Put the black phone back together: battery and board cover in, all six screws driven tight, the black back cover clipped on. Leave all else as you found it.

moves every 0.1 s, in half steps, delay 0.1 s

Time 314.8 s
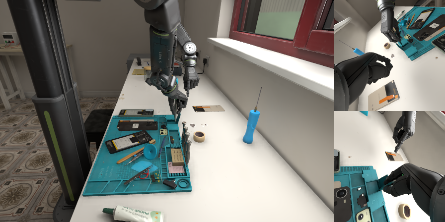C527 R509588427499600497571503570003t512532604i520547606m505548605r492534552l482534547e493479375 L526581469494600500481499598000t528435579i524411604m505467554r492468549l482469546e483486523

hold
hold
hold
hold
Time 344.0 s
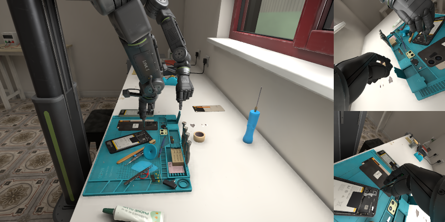C527 R478587411495600497488502599003t512532605i520546606m505548605r492534552l482534547e475483348 L515582437495600500481499598000t528435579i524411604m505467554r492468549l482469546e485488505

R497498504502562500500e558466542
R498498500500562500500e534482528
R498498498498562500500e505498507
R497500495498562500500e483512489
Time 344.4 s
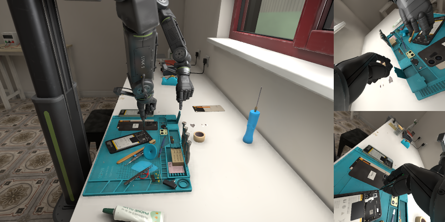C527 R478587412494600500523501597003t512532605i520546606m505548605r492534552l482534547e481479352 L516582437494600500481499598000t528435579i524411604m505467554r492468549l482469546e485488505

R496500497498562500500e467520477
R496500499498562500500e456528471
R498498500498562500500e448532470
R498500500498562500500
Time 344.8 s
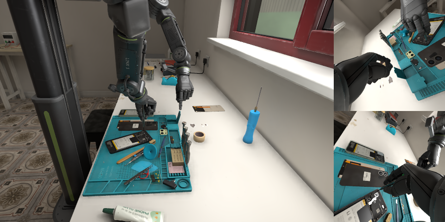C527 R478587411494600501555502584003t512532605i520546606m505548605r492534552l482534547e475482348 L515582437495600500481499598000t528435579i524411604m505467554r492468549l482469546e485488505

R496498501500562498500
R496500501500562498500
R498498502500562498500
R498500502500562500500
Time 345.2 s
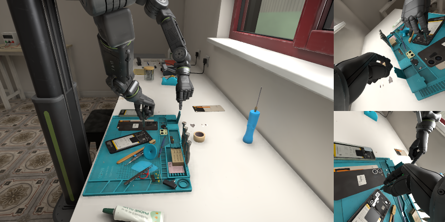C527 R478587411495600503580502560003t512532605i520546606m505548605r492534552l482534547e469487347 L515582437494600500481499598000t528435579i524411604m505467554r492468549l482469546e485488505

R498498502500562500500
R497498504500562500500
R497498504498562500500
R497500504498562500500
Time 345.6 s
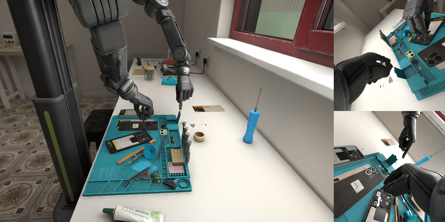C527 R478587411496600505596502529003t512532605i520546606m505548605r492534552l482534547e466492348 L515582437494600500481499598000t528435579i524411604m505467554r492468549l482469546e485488505

R495500503498562498500e467542515
R495500503500562498500e454546511
R496498501500562498500e442548509
R498498502500560500500e436548510
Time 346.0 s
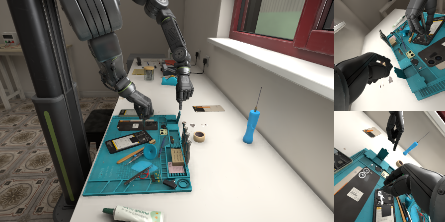C527 R478587412498600505600502495003t512532605i520546606m505548605r492534552l482534547e460499350 L515582437494600500481499598000t528435579i524411604m505467554r492468549l482469546e485488505

R498500500500544500500
hold
hold
hold
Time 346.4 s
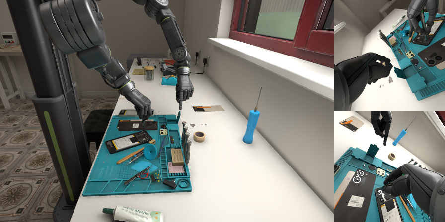C527 R477587412499600506596503472003t512532605i520546606m505548605r492534552l482534547e454503351 L515582437495600500481499598000t528435579i524411604m505467554r492468549l482469546e485488505

R500498502
hold
hold
hold
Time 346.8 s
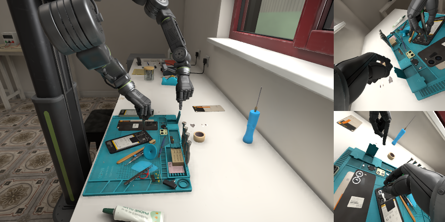C527 R478587412499600506596502472003t512532605i520546606m505548605r492534552l482534547e454503351 L515582437494600500481499598000t528435579i524411604m505467554r492468549l482469546e485488505

hold
hold
hold
R500496502e490502498
R500492502e486504496
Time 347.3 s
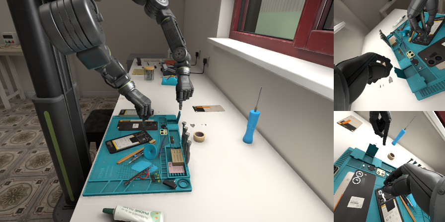C527 R478587412499600506596502472003t512532605i520546606m505548605r492534552l482534547e454504351 L515582437494600500481499598000t528435579i524411604m505467554r492468549l482469546e485488505

R498488502e483504495
R496488501498498500500e483502493
R496490501500484500500e478498486
R495494503500466500500e481490479
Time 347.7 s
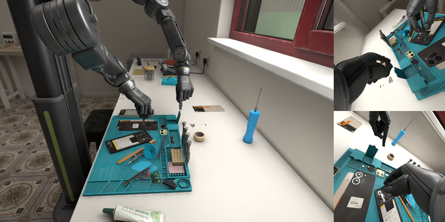C527 R478585412499600505596502473003t512532605i520546606m505548605r492534552l482534547e451504350 L515582437494600500481499598000t528435579i524411604m505467554r492468549l482469546e485488505

R496498501500450500500
R496500501500440498500
R498500500500432498500
R498498500500426500500
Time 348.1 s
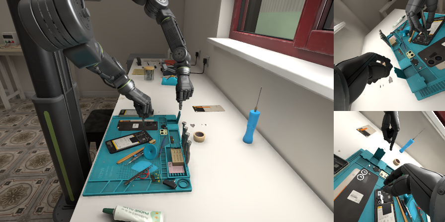C527 R477585412498600505600502504003t512532605i520546606m505548605r492534552l482534547e450500346 L515582437494600500481499598000t528435579i524411604m505467554r492468549l482469546e485488505

R498498500500416500500e537450471
R498498500500406500500
R500498500500396500500
R500500498500388500500
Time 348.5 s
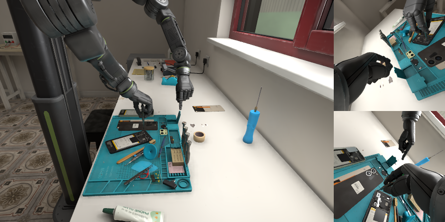C527 R477585412496600503586502551003t512532605i520546606m505548605r492534552l482534547e456492341 L515582437494600500481499598000t528435579i524411604m505467554r492468549l482469546e485488505

R500498500502378500500e591438512
R500498500502372500500e620430537
R502498498500366500500
R503498496498364502500
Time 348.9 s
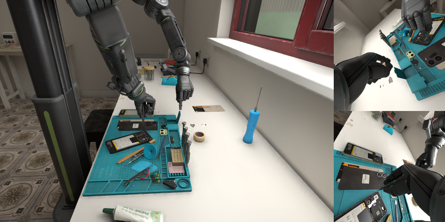C527 R477585413496600501534500594003t512532605i520546606m505548605r492534552l482534547e471483345 L515582437495600500481499598000t528435579i524411604m505467554r492468549l482469546e485488505

R503498494496362501500e574472558
R501498494496364501500e541500547
R501500494494368499500e520522542
R501502494494374499500
